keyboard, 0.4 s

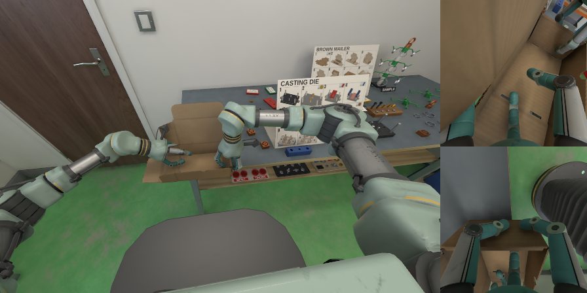R 40 526 378, -1 100 0, -42 0 -91, 26, tips 0 -17 144, 18 10 142, -20 14 145. L -153 520 426, 75 59 30, 66 -60 -45, 53, tips 0 34 147, 30 -17 147, -30 -17 147. Base. Head -8 48. Camera 562, 0 74 67, 100 0 0

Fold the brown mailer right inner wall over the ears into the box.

R> r4 x26 thumb 0 8 -3 index -9 -6 -5 middle 8 -4 -5 L> z27
